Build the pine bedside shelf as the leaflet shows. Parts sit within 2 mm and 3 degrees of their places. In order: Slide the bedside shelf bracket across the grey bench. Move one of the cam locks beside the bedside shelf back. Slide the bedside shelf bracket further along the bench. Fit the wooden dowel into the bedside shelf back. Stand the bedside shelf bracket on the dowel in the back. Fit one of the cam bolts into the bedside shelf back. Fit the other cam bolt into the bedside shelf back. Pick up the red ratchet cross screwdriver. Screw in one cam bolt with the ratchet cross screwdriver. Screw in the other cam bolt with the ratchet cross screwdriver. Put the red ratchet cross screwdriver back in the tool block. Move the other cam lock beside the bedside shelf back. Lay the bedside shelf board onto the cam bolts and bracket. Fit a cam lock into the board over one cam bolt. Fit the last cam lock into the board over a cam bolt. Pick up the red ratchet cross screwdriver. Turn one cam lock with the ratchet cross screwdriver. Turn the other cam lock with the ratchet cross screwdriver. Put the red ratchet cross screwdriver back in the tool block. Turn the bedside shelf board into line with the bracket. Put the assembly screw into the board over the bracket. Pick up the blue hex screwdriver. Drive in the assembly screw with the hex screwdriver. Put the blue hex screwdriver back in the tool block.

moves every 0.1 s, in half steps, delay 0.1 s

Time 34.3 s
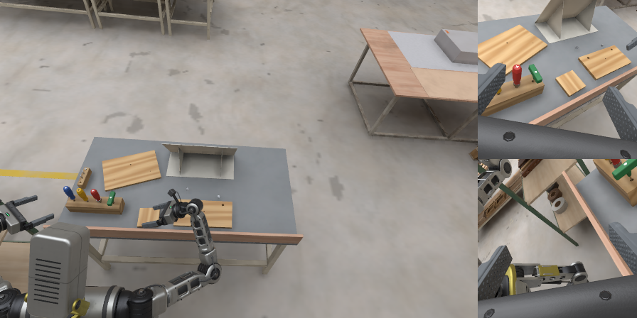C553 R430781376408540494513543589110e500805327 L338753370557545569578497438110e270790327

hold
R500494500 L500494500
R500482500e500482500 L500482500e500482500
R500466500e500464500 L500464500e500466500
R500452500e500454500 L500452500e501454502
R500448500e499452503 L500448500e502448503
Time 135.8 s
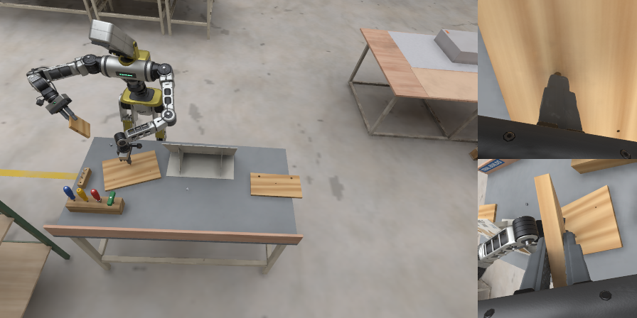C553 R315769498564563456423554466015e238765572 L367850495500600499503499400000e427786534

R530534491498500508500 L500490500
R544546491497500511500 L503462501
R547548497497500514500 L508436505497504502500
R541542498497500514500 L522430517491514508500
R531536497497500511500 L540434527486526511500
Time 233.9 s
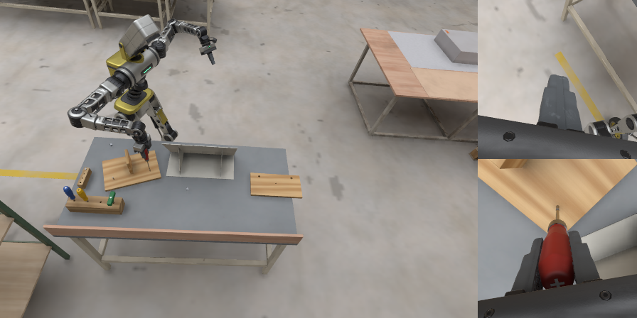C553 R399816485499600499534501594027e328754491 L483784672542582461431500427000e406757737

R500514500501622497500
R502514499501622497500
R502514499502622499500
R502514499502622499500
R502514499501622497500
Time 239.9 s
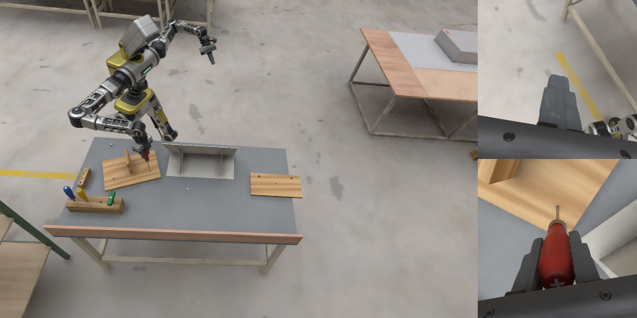C553 R399816485499600499550501587027e328754491 L483784672542582461431500427000e406757737

R500518500502560499500
R500518500501558497500
R500518500501558497500
R499518498502558496500
R501518497503558498500
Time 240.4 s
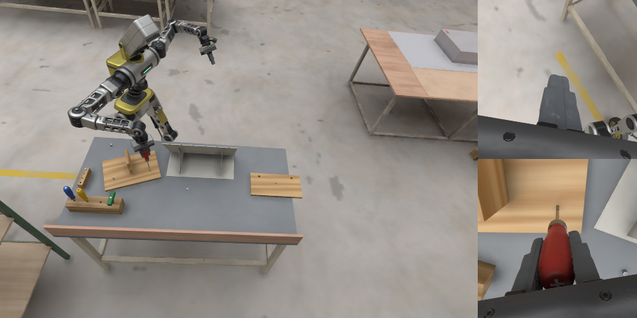C553 R399816486499600499585501552027e328753491 L483784672542582461431500427000e406757737

R502518499502560499500
R500518500501560497500e496514500
R500518500501558497500e493520500
R501518497501558497500
R501518497502558499500
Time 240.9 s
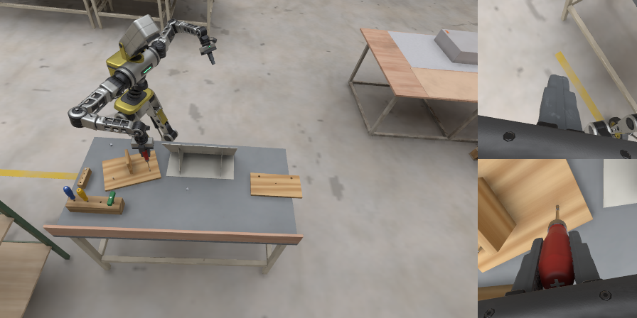C553 R399816485500600499600500504027e328753491 L483784672542582461431500427000e406757737

R501518497501558497500
R500518500501560497500
R500518500501560497500
R501518497501558497500
R501518497501558497500
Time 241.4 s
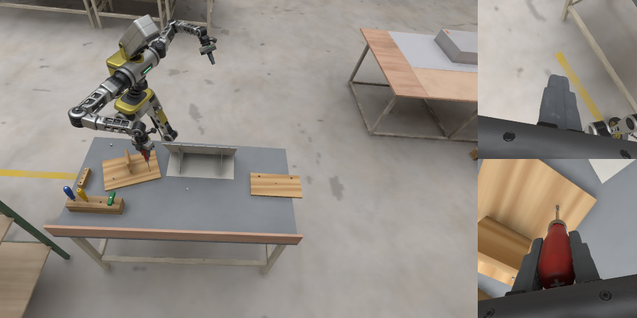C553 R399816485499600499589500455027e328753491 L483784672542582461431500427000e406757737

R501518497501560497500
R501520497501560497500
R501520497502560499500
R499522498502560499500
R499522498501558497500
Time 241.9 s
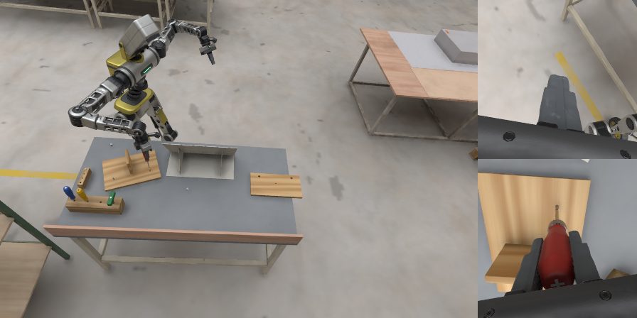C553 R400816485499600499556500417027e329752491 L483784673542582461432500427000e406757737

R497522499501552497500
R499522498501534497500
R499522498502514499500
hold
hold
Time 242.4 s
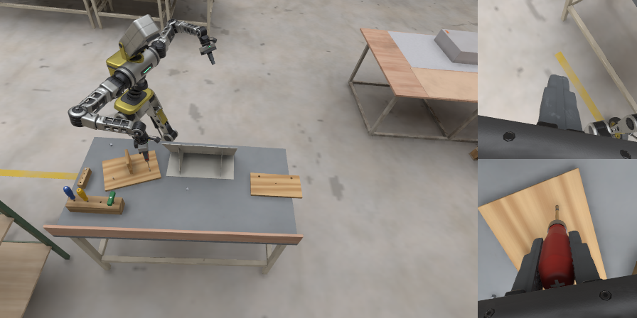C553 R399816485499600499524500403027e329752491 L483784672542582461432500427000e406757737

R498522501502454499500
R498520501502408499500
R498520501502390499500
R497518499502388499500e493520500
R497516499502386499500e491520501
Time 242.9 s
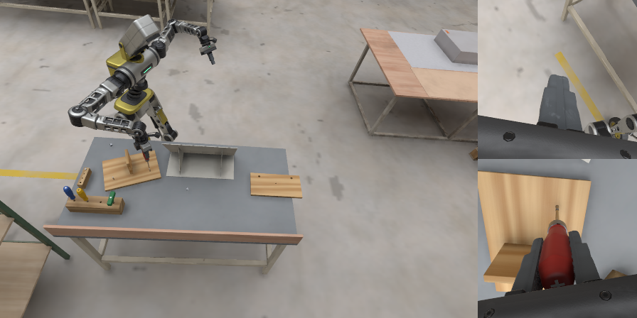C553 R399816485500600499570500429027e328752491 L483784672542582461432500427000e406757737

R497512499502386499500e496514500
R497512499500386500500
R497510499500388500500
R497510499500388500500
R499510498500398500500
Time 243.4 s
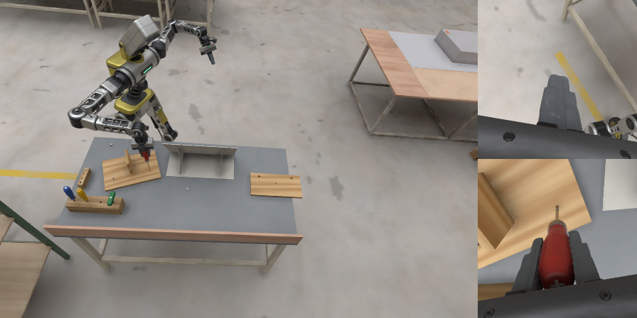C553 R399816485500600500597500525027e327754491 L484784672542582461432500427000e406757737

R499512498500462500500
R499514498502526499500
R499516498502534499500
R500516500500516500500
R500516500500504500500
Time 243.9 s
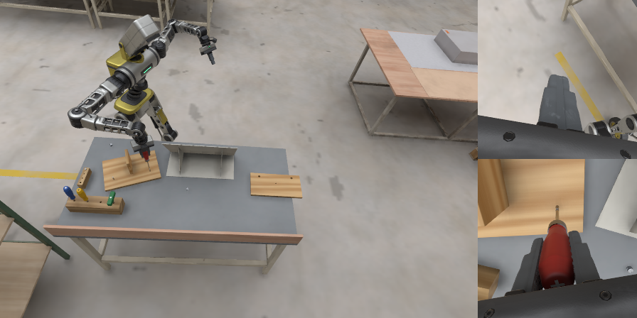C553 R399816485500600500587500549027e327754491 L483784672542582461431500427000e406757737

hold
hold
R499516498502506499500
R499516498502514499500
R499516498502532499500
R499516498501548497500
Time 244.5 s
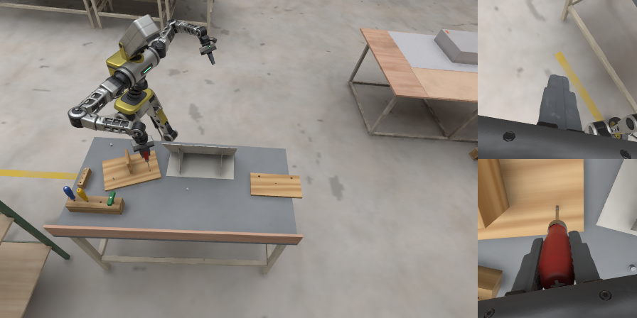C553 R399816485500600500589500547027e328753491 L483784672542582461431500427000e406757737

R500518500502556499500
R500520500502556499500
R500522500502544499500
R497520499502530499500
R497520499502522499500
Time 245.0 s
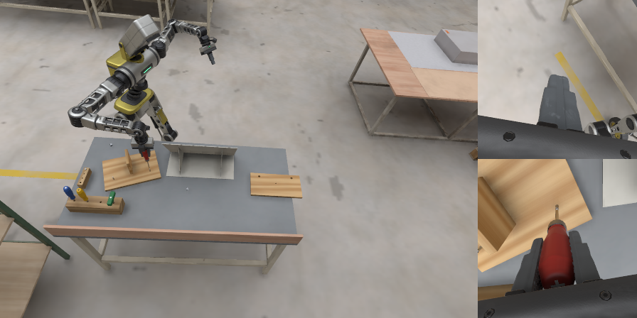C553 R399816485500600499600500506027e328753491 L483784672542582461432500427000e406757737

R498520501502518499500
R500520500502518499500
R500520500502520499500
R499520498502534499500
R499520498502548499500e497514499
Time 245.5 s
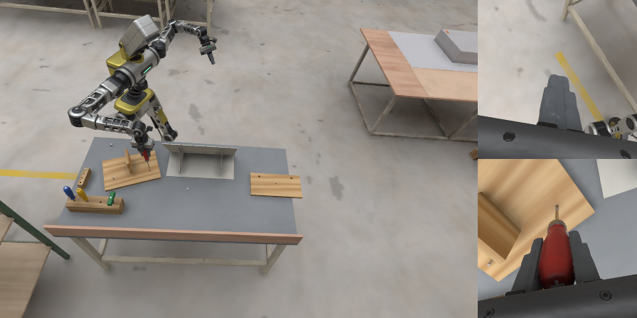C553 R399816485500600499599500488027e328752491 L483784672542582461432500427000e406757737

R499520498502554499500
R500520500501554497500
R500520500501554497500
R499520498502554499500
R499520498503556498500
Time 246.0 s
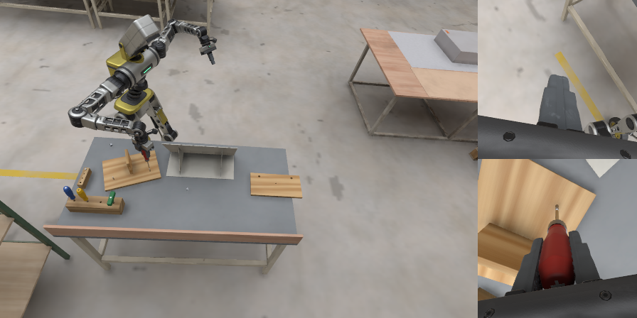C553 R399816485500600499584500445027e328753491 L483784672542582461431500427000e406757737

R499520498501556497500
R500520500501554497500
R500520500502554499500
R499518498502556499500
R499518498501552497500
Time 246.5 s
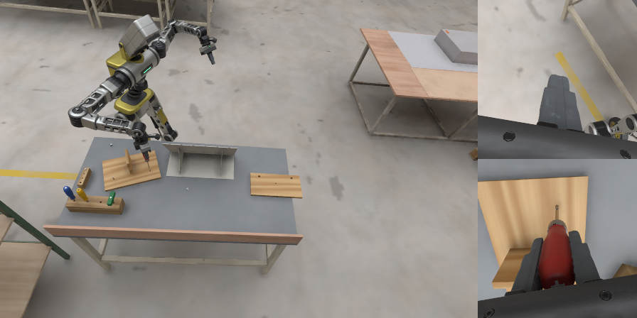C553 R399817485499600499547500412027e329752491 L483784672542582461431500427000e406757737

R500518500501534497500
hold
hold
R499518498
hold
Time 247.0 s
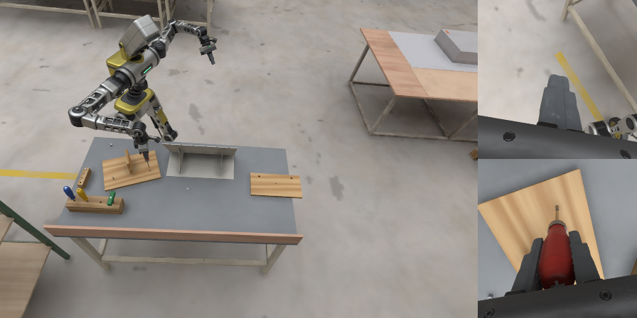C553 R399816485500600499527499404027e329752491 L483784672542582461431500427000e406757737

hold
hold
hold
hold
R499518498
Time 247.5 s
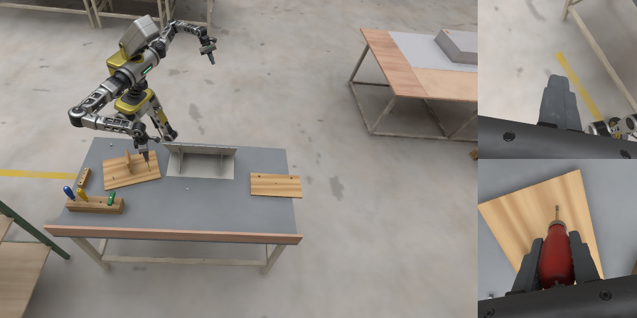C553 R399816485500600499526499404027e328752491 L483784672542582461432500427000e406757737

hold
hold
R499508498
R499498498
R500490500
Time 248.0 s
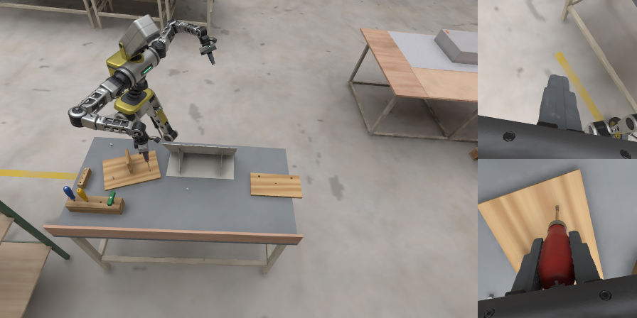C553 R399816485500600499526500403027e328753491 L484784672542582461432500427000e406757737

R500482500
R499472498500498500500
R498466497500492500500
R495470492500482500500
R490476487500470500500
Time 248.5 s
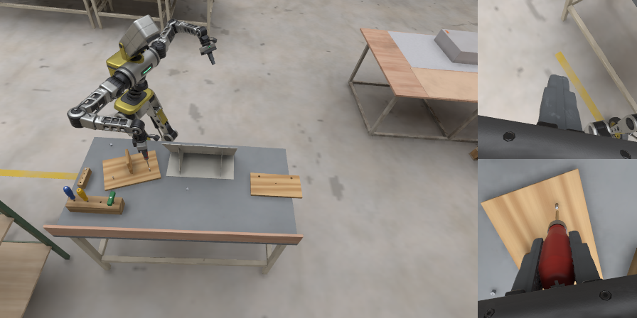C553 R399811484500600500527500404027e327754491 L484784672542582461431500427000e406757737

R486476481500456500500
R481470474500446500500
R478472469501440502500
R473476465499436503500
R467480459498434501500
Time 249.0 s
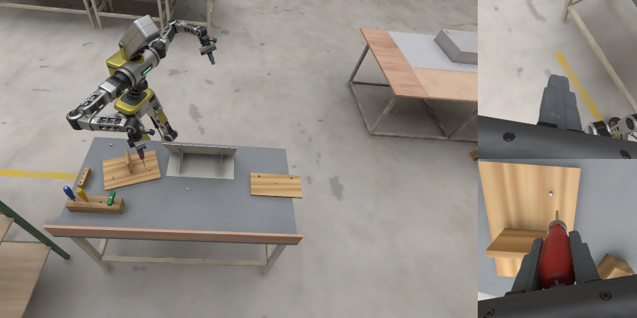C553 R395803479500600500564500423027e325758491 L484784672542582461431500427000e406757737

R462486453500434500500e487540506
R458492451500436500500e490536506
R457496449498436501500e490528506
R456496448498434501500
R454496449499434503500
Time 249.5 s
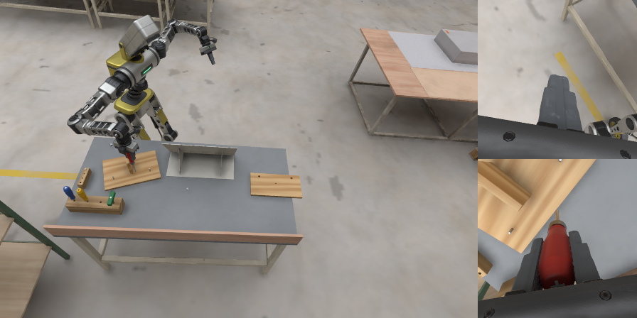C553 R385800466501600500596499473027e322768493 L484784672542582461431500427000e406757737

R451496448500434500500
R447498448500434500500
R444500448498434501500
R442502449498434501500
R441502447498434501500
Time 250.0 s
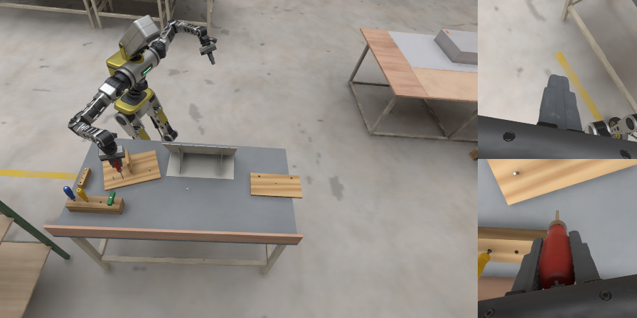C553 R371799452501600500594499534027e320773494 L484784672542582461431500427000e406757737

R441502447498434501500
R443504446498434501500
R449506445498434501500
R456510440498434501500
R464514438498434501500
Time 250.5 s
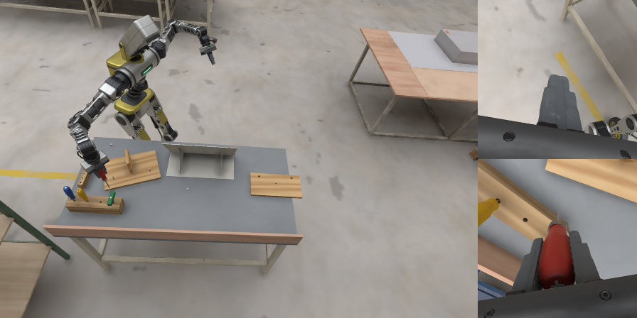C553 R356801437501600500558499581027e320772494 L484784672542582461431500427000e406757737

R471514442498440501500
R480514449498448501500
R485510457498460501500
R490506469497472499500
R495502484497486499500
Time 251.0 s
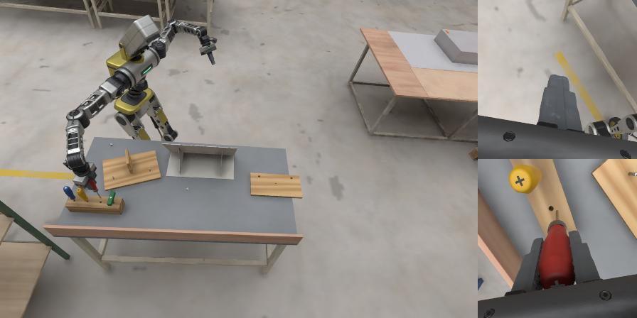C553 R348805423500600501511499599027e326756491 L484784672542582461431500427000e406757737

R499500494
hold
hold
hold
R500502500
R498506501
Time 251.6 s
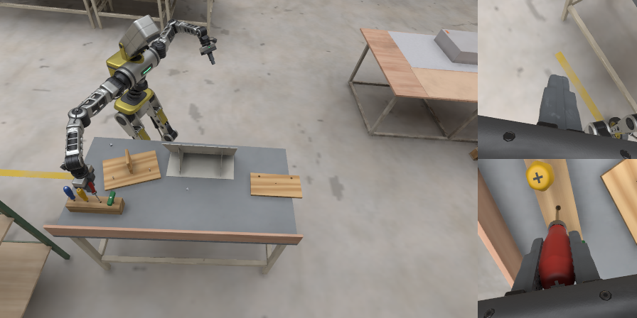C553 R348805421500600500505500600027e328754491 L484784672542582461432500427000e406757737

R498510501
R499510503501500497500
R499510503
R500510500500500500500
R502508499
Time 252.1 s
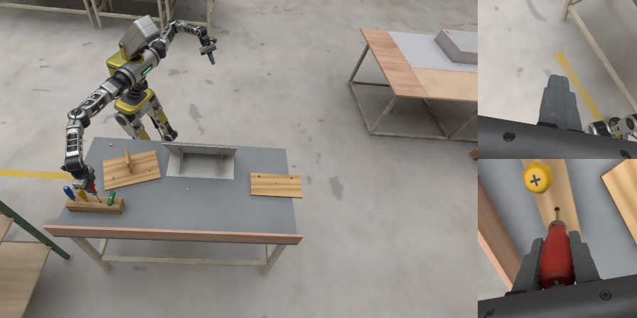C553 R347808422501600500505500600027e327756491 L484784672542582461431500427000e406757737

R500508500
R500508500
R500510500
R500510500
R500510500
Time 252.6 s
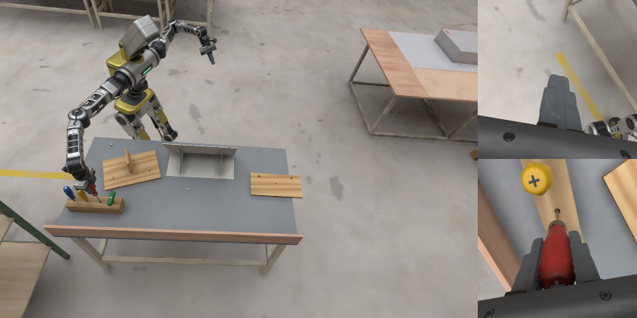C553 R347810421501600500505500600027e327756491 L484784672542582461431500427000e406757737

R500508500
R500508500
hold
hold
hold
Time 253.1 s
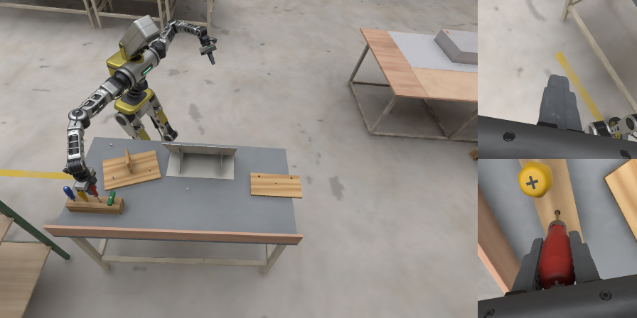C553 R347813421501600500505500600027e327756491 L484784672542582461431500427000e406757737

R500512500
R500526500
R500538500
R500540500
R500536500
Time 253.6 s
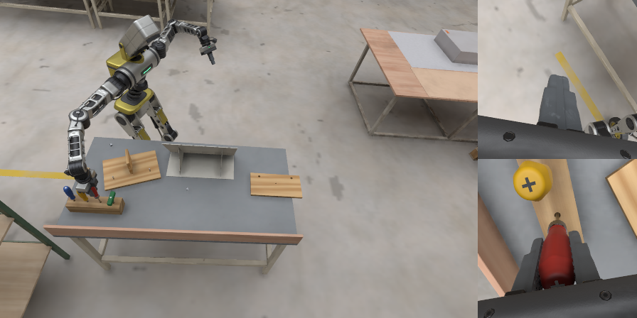C553 R347818421501600500505500600027e327757491 L484784672542582461431500427000e406757737

R500528500
R500514500
R500504500500500500525
hold
hold
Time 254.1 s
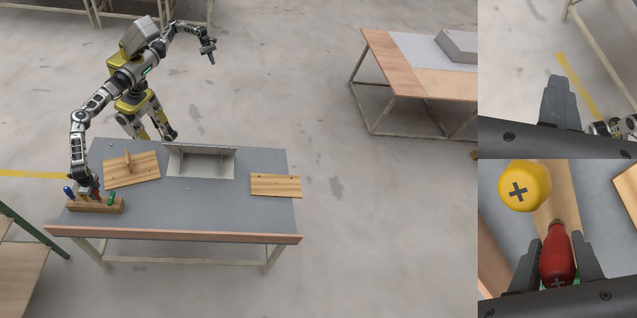C553 R347824422501600500505500600048e328757490 L484784672542582461431500427000e406757737

hold
hold
hold
R500476500
R500450500
R500428500
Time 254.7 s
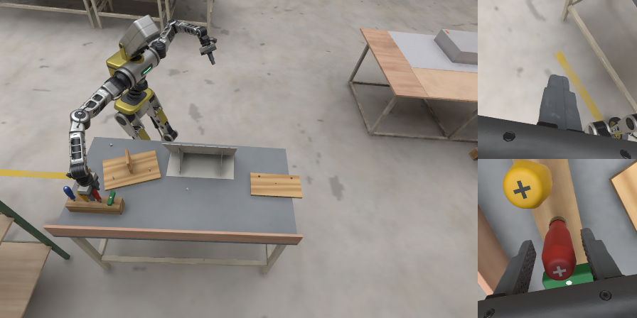C553 R348820421501600500505500600052e328757490 L484784672542582461431500427000e406757737

R498416501
R501424502
R505442508500500500500
R520470521501500497500
R538494535500498493495
